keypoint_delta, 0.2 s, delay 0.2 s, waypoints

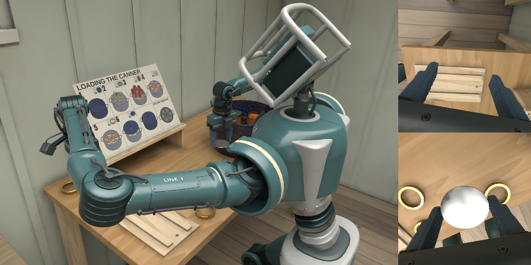R 91 588 1087, 0 100 0, 83 0 55, 65. L -303 505 712, 0 100 0, -65 0 76, 74. Base. Camera 765, 0 45 89, 100 -1 0

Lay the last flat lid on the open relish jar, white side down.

R525478552507501511495501493 L500500500500500500500500500 B500500500
